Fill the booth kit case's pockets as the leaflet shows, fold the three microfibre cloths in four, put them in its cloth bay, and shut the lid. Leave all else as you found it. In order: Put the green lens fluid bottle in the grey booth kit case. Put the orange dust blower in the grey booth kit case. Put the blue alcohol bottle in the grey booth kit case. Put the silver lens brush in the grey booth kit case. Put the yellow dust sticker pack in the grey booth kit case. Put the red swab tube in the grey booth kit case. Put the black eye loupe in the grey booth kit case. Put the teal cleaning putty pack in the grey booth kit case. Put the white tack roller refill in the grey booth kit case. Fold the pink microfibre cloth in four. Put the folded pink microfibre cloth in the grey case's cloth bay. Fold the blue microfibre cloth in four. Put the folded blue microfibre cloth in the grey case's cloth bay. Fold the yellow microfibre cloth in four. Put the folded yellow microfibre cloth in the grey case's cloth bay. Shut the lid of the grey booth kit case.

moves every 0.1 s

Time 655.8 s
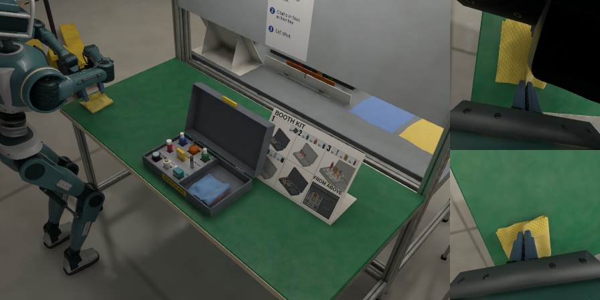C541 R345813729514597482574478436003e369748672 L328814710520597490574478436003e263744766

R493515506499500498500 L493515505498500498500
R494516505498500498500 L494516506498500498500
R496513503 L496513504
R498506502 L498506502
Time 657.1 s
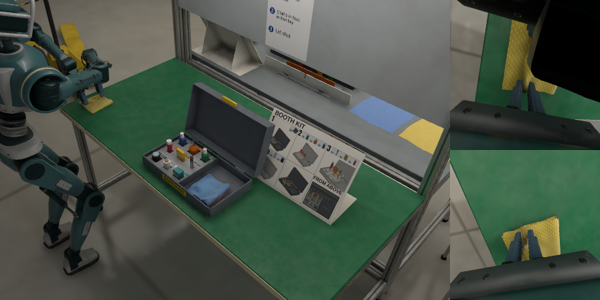C541 R342820731515597481574476436013e363751674 L325820712521597489573477436013e258746766

R500498501502500502500 L500498501501500502500
R498499502502500502500 L498499502502500502500
R495500504503500503500 L495500504503500503500
R493502506503500504505 L493501506504500504504
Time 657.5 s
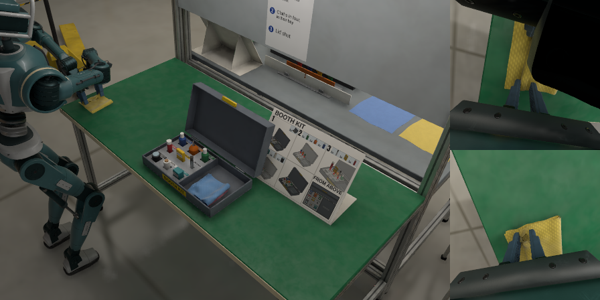C541 R341819732512598485574481436019e364751673 L324820713518598492574481435019e260746766

R493502506503500504500 L493501506504500504500
R493501506504500504500 L493501506504500504503
R493501507504501505500 L492501506503500504500
R493501506503501504500 L493501506503500504500
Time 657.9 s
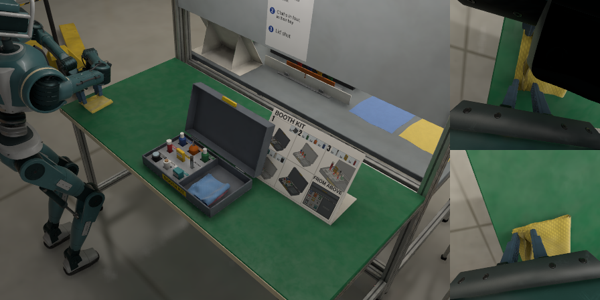C541 R338820735505599490575489435024e364752673 L321820716512599497575489435026e260745766

R493501506503500503500 L493502506503500504500
R493501505503499503503 L494502506503500503500
R494501505503500503500 L494501505503500503500
R494501505502500503500 L494501505502500503500
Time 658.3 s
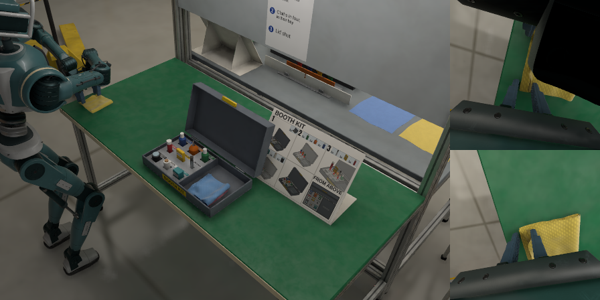C541 R335820737501600494575495434024e364753673 L318821718507600501575495434026e260744766

R494501505502500503500 L495501505502500503500
R494501506503500503500 L494501506502500503500
R495501506503500502500 L494500505503500503500
R496502504502500502500 L495501504
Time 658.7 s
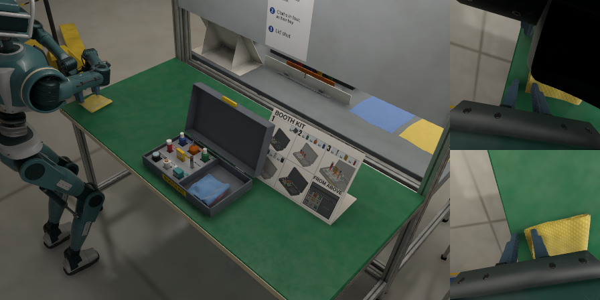C541 R333821739497600497576500435027e363754673 L316821721503600504575501434026e260744766

R497503502 L498502502501500501500
R499503501501500501500 L499503501501500501500
R499503501501500501500 L499503501501500501500
R500500500 L499500501501500501500
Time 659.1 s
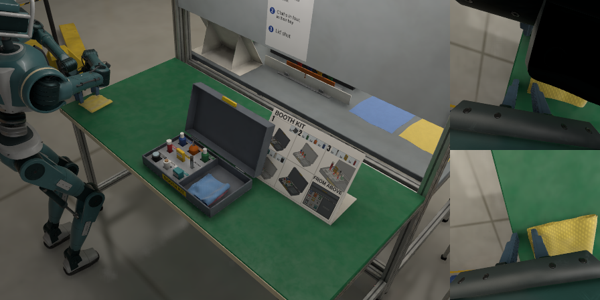C541 R332822740495600499576503435027e363755673 L315822721501600506575503434026e261744766

R500494500 L499494500
R500489500 L500489500500500500503
R500487500 L500488500
R503488497500500500505 L504488497500500500503
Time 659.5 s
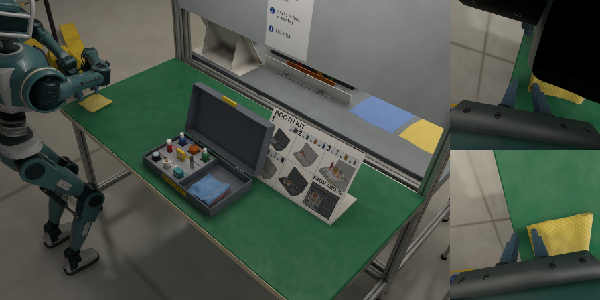C541 R332818740495600499576503435027e364753673 L315819721501600506575503434029e260742766

R510488492 L510488491
R515488487500500500507 L515488487500500500504e522493498
R517488486 L516488486
R516488486500500500504 L516488487500500500504
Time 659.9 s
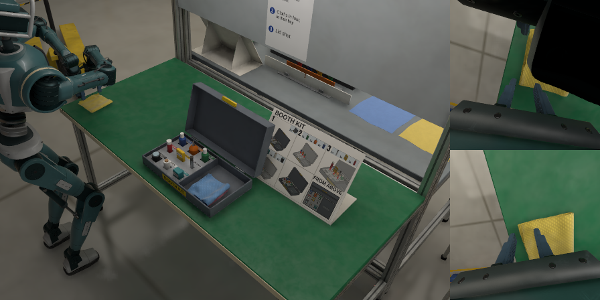C541 R337813736495600499575503434036e372751669 L320814717501600506575503434036e268740765

R516488486 L516488487
R512490489 L513491489
R506495495
L501499499
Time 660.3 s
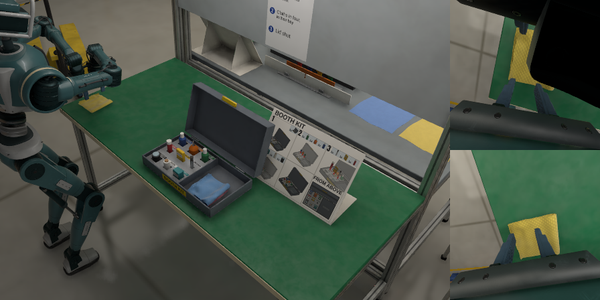C541 R342809731495600499575503434040e378749665 L325810712501600506575504434040e275739764

hold
hold
R507504493500500501500 L508504493501500500503
R514507487500499501504 L515508486502499500504
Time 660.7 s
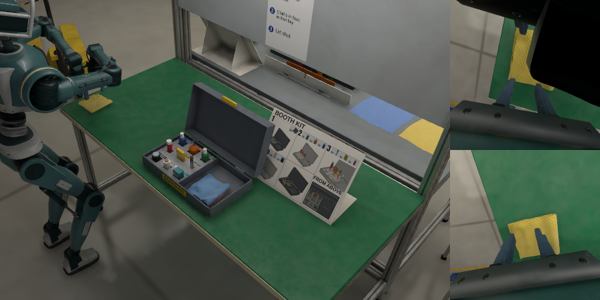C541 R343810731495600499576503435040e379749664 L326810712501600507575504434043e277740763

R519509483 L518509482502499500500
R518509483500499501500 L518508483502499499500
R517509483 L518509484
R516509485501499501500 L517509484501499499500
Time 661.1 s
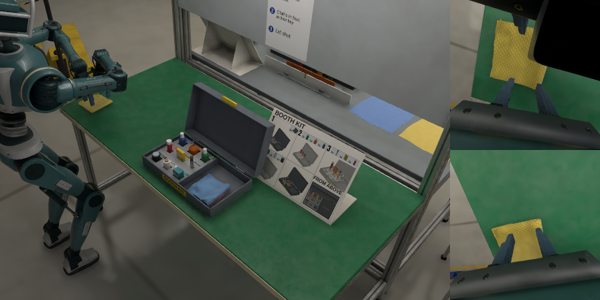C541 R349813724493600499576504435044e386751657 L333814705501600509576505436044e288743758

R511510490 L511510489501499500500
R505512495 L504512495501500500500
R501513498 L501513499
R502513499500500501500 L501512499500500500500
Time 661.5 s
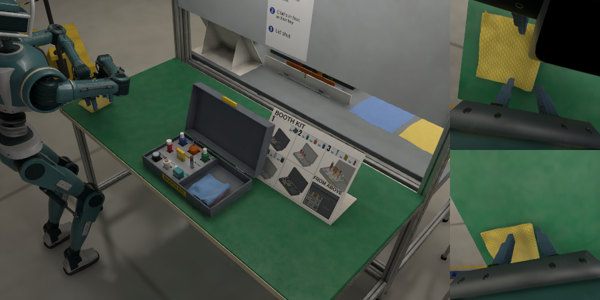C541 R353818721493600500577506436044e388754653 L337819702501599511577506436044e293746755

R502510499 L501509499
R501506500 L501506500
R499504500 L500504500
R499503500 L500503500
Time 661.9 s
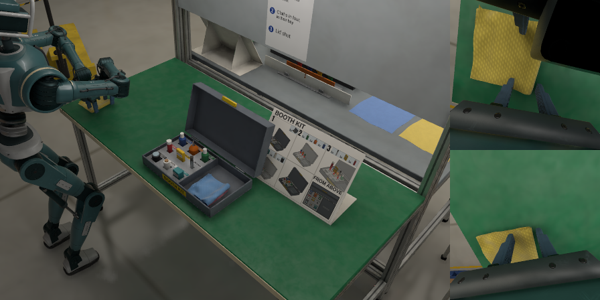C541 R354821721492600500577506436044e388755653 L337822701501599511577506436044e293748755

R500504500 L500503500
R500504500 L500503500
L500502500
L500502500500500500503
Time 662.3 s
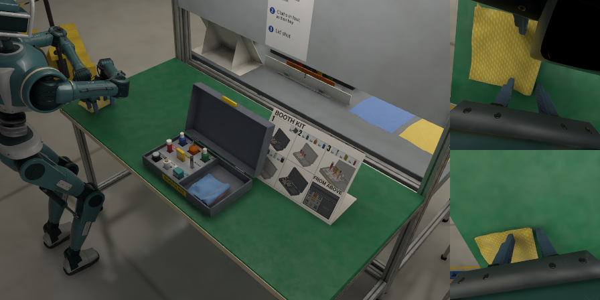C541 R354822721492600500577506436044e388756653 L337823701501599511577506436044e293748754

L500502500500500501503
hold
hold
hold
hold
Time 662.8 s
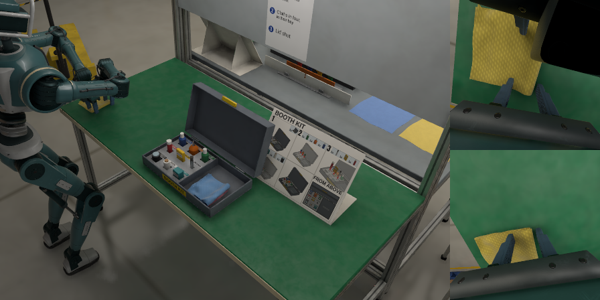C541 R354822721492600500577506436044e388756653 L337823701501599511577506436046e293748754

R499501501500500500497 L500502500500500500495
R498501502500500500495 L499502501
R498501502 L497502503501500500495
R497501502500500501495 L496502503
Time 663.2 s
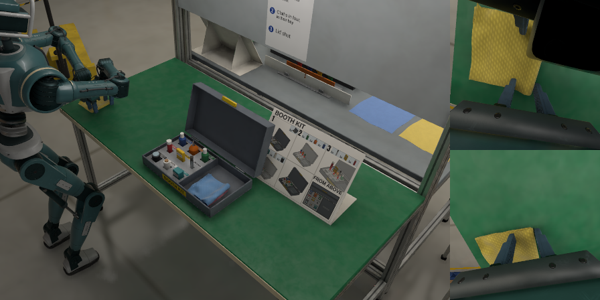C541 R353823721492600500577506436035e388756653 L337823701502599511577505436037e293748755

R497501502 L496502503500500501495
R497501502500500500495 L496502504500500501500
R497502503 L496502504501500501495
R497501502500500500495 L496502504
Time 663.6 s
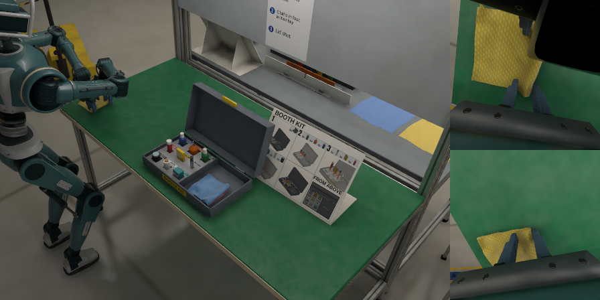C541 R352823722492600500577506436026e387756654 L336823702502599510577505436028e292748755

R497501502 L496502503501500501495
R498502502500500500495 L496502504
R498502502 L496502504500500501495
R498502501500500500495 L496502504
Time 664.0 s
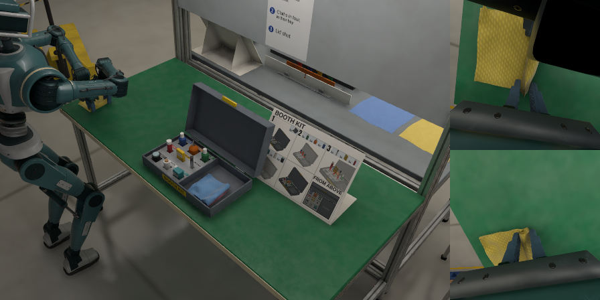C541 R351823723492600500577506436017e386756655 L335823703501599510577505436019e291748756

R498502502 L496502503501500501495
R498502502500500500495 L496502503
R498502502 L497502503500500500495
R498502502499500500496 L496502503
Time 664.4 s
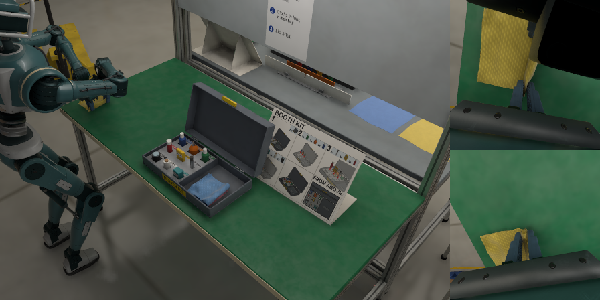C541 R350823723492600500577506436011e386756656 L334823704501599510577506436010e290748757

R498503502 L497502502500500500497
R498503502 L497502502
R498503502 L497502502500500501497
R499503502500500500497
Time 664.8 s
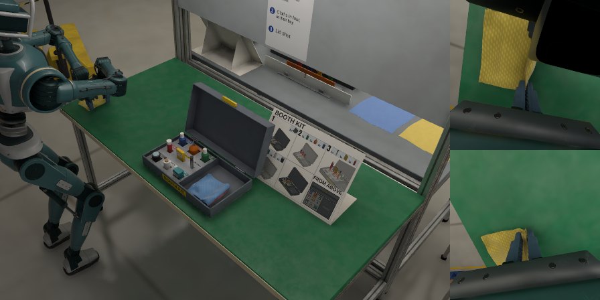C541 R350823724492600500577506436011e385756656 L334823705501599511577506436003e289748757

R499503501500500500497
R500503501501501500497
hold
R500503501500500501497 L498502501500500501505
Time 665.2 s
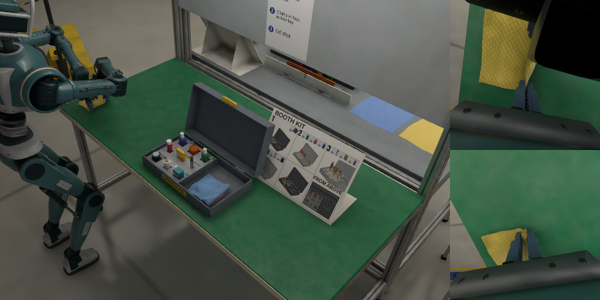C541 R350823724492600500576506436011e385756656 L334823705501599511577506436003e289748757

hold
hold
L499502500
L499502500500500500500
hold
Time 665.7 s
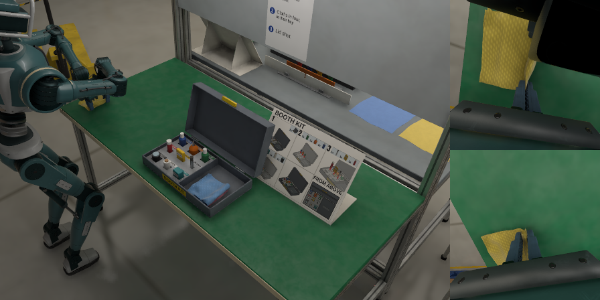C541 R350823724492600500577506436011e385756656 L334823705501599511577506436003e289748757

hold
R500501501 L498501501
R499500501500500499500 L498499501500500500500
R498496502 L497496502500500499500
R498492503500501498497 L497492502500500498500
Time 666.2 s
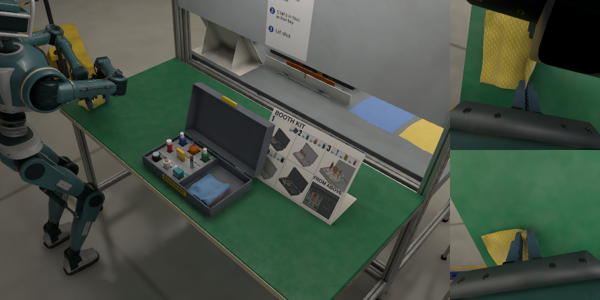C541 R349822724493600500577506436007e385756657 L333822705502599511577505436003e288747758

R498489504499501498497 L497489503500500498500
R497487504499500498500 L497488503501501497500
R497485504 L497487504501501497500
R497484503500501498500 L497485504
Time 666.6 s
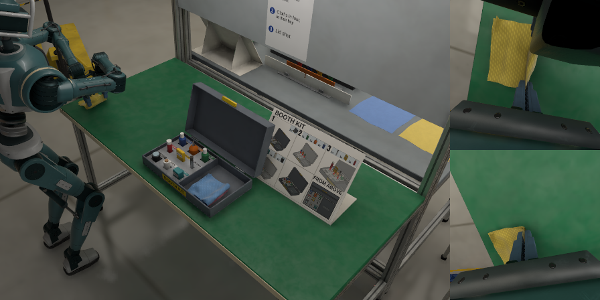C541 R348817726495600499576503436003e384753659 L332817706506599512576503435003e285744760

R498483503499501498497 L497483504500500499500
R498481503499501499500 L498481503500501499500
R498480503 L498480503
R499478503500501500505 L498479504499501499500
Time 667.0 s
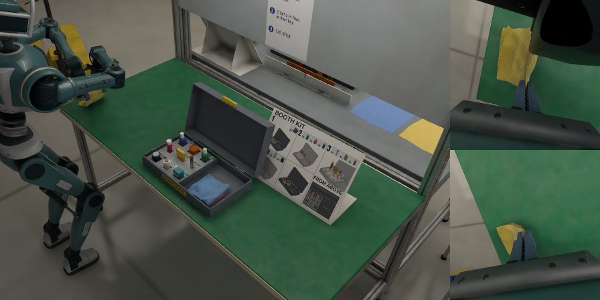C541 R347810727497600498575501434003e383749661 L331810708508599512576502435003e282740761

R499478503499501500500 L498478504499501499500
R499478503499501499500 L499477503
R501477502499502499500 L500477502500502500500
R503476501 L502477502500502500500
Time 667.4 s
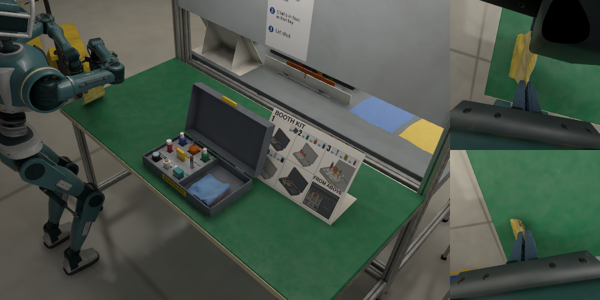C541 R347799728498600498574500433003e383744663 L330800709509599511574500433003e280734763

R507475499500502500500 L505476501500502500500
R511475497500502500500 L509474499500503500500
R515474495500503500500 L512473497500503500500
R516473495500503500500 L514473497500503500500e510483495
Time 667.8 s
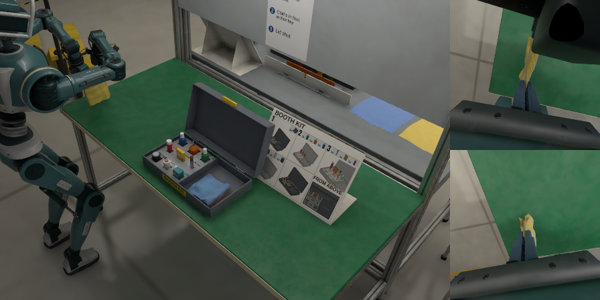C541 R351789727498600498572500430003e385738661 L333789709510599510572500430003e281728762

R516473494500503500500 L515474496500503500500e511482494
R517474494500503500500 L516474495500503500500
R518476492499503500500 L516476494500503500500
R518477492500503500500 L516477494500503500500
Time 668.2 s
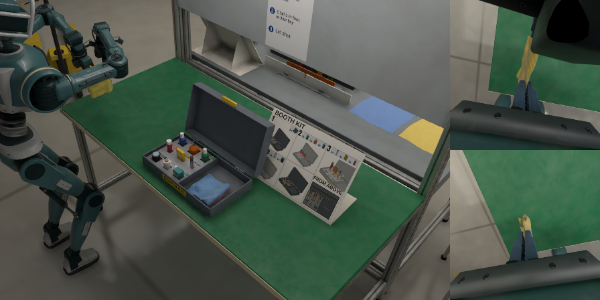C541 R358778724497600498569500427003e389733657 L340778707510599510569500427003e286722760

R518480491500503500500 L516480493500503500500
R518481491500503500500 L516480493500503500500
R517483492499503500500 L515482494500503500500
R514485493 L513485495500502500500
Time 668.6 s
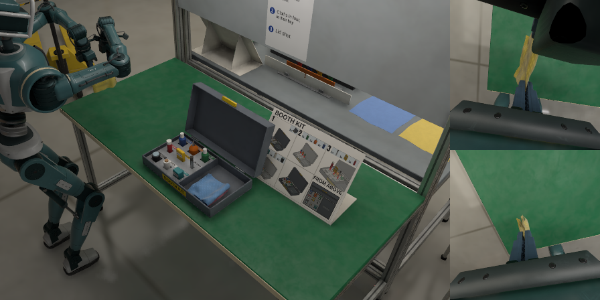C541 R365770721497600498566501425003e393729653 L346771705510599509566500425003e291718756

R510489495500502500500 L509490496
R506493497 L506494497500501499500
R503497499 L503497499
hold
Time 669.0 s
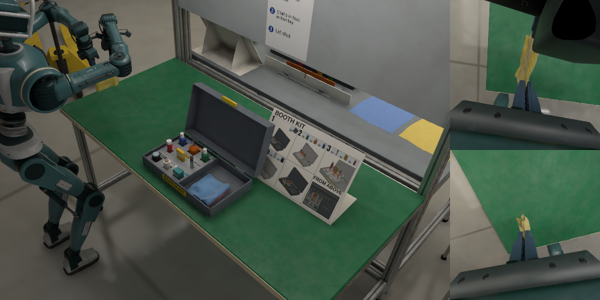C541 R369766719497600498564500423003e394727651 L349767703511599509564500423003e293716755

hold
hold
hold
hold
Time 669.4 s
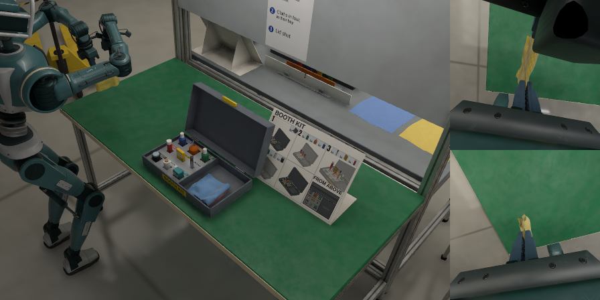C541 R369766719497600498564500423003e394727651 L349767703511599509564500423003e293716755

hold
hold
hold
hold
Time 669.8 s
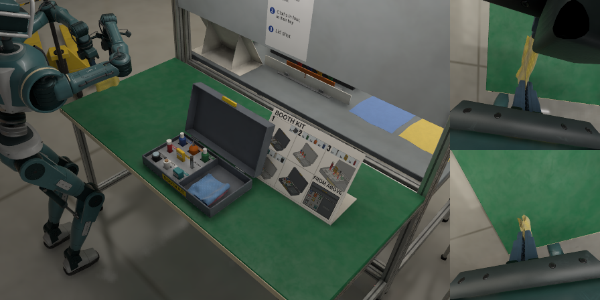C541 R369766719497600498564500423003e394727651 L349767703511599509564500423003e293716755

hold
hold
B500498500
B500496500
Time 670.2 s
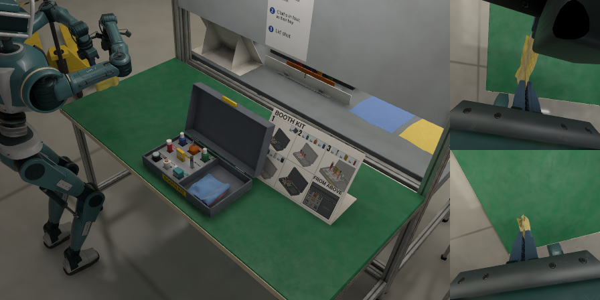C541 R369766719497600498564500423003e394727651 L349767703511599509564500423003e293716755

B499494500
B499492501
B499490501
B499488501
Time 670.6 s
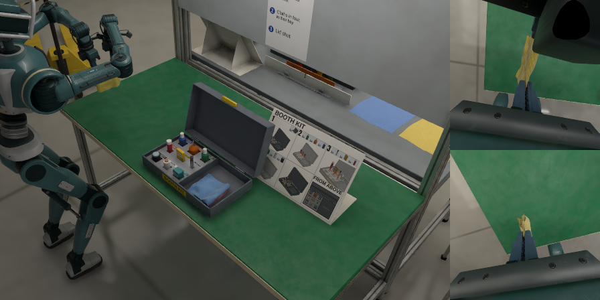C541 R370766717497600498564500423003e396727648 L351767701511599509564500423003e295716752

B499487500
B499485501
B499483501
B499481501
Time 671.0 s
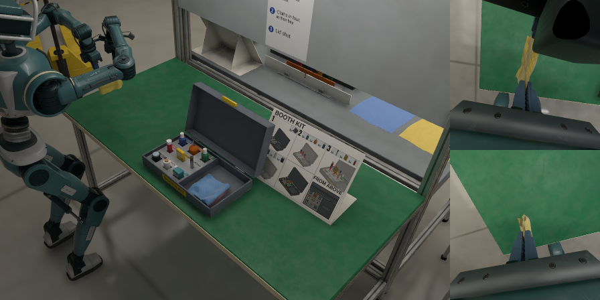C541 R374766712497600498564500424003e400727644 L355767696511599509565500424003e298716747

B498479501
B498477501
B498476501
B498474502
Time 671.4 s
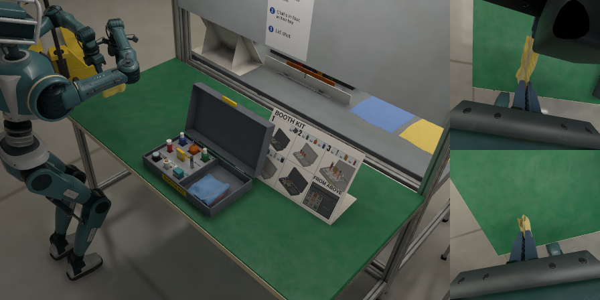C541 R379766706497600498565500424003e406727637 L360767690511599509565500424003e304716740

L500500500 B498473502
B498471502
B498470501
B498468502
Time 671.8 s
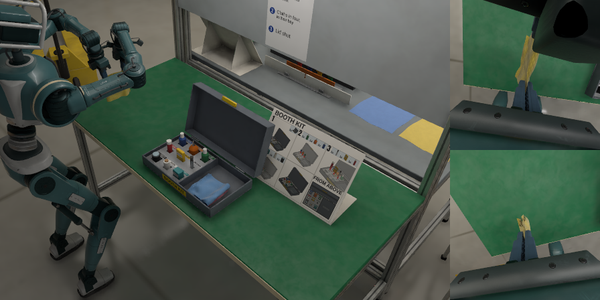C541 R387766696497600498565500424003e413727628 L368767680511599509565500424003e311716731

B497467502
B497466502
B497465502
B497464502
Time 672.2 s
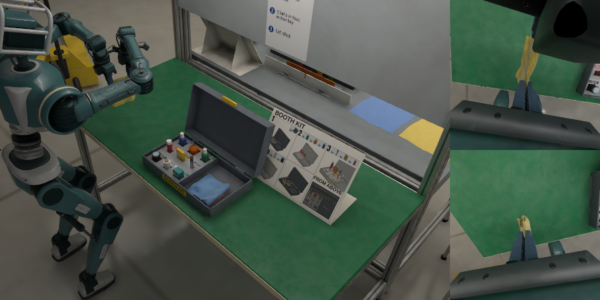C541 R395766685497600498566500424003e422727618 L376766669511599509566500425003e319716720

B497462502
B497461502
B497461502
B497461502
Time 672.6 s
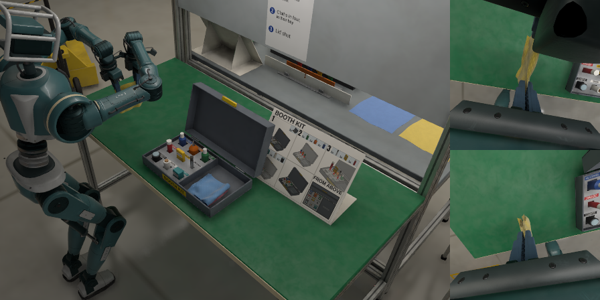C541 R405766673497600498566500425003e432727606 L386767657511599510566500425003e329716707

B497460502
B497459502
B497458503
B497458503
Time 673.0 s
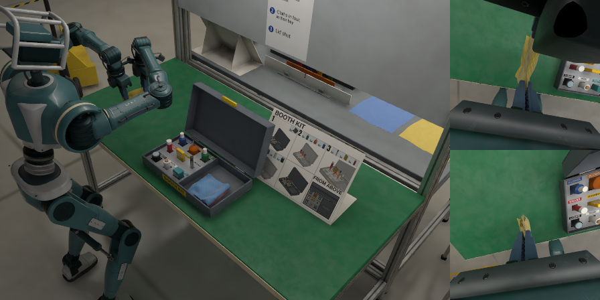C541 R416766661497600498566500425003e443727593 L397767644511599510567500425003e339716694

B497458502
B497458502
B497457502
B497457503
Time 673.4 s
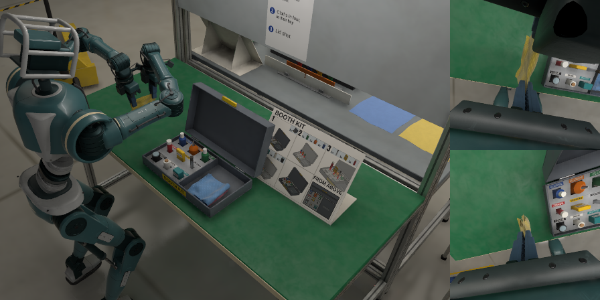C541 R425766650497600498567500426003e455727581 L406767633511599510567500426003e350716681

B496457503
B496458502
B497458502
B497459502
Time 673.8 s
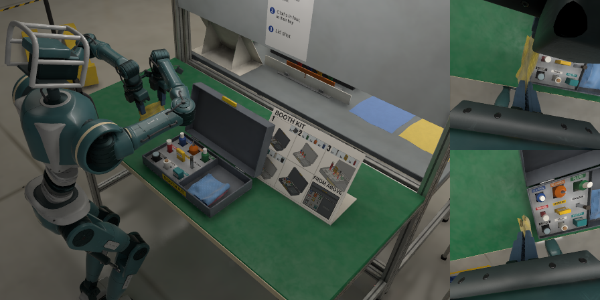C541 R437766635497600498567500426003e466727568 L419766618511599510568500426003e360716667

B497459503
B497459502
B497459502
B497460502
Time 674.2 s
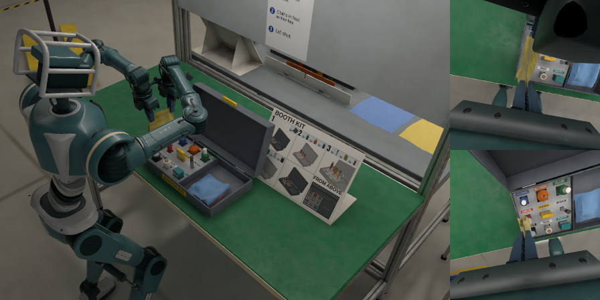C541 R448766622497600498568500427003e477727555 L430767605511599510568500427003e371716654

B497462503
B497463502
B497463502
B497464502
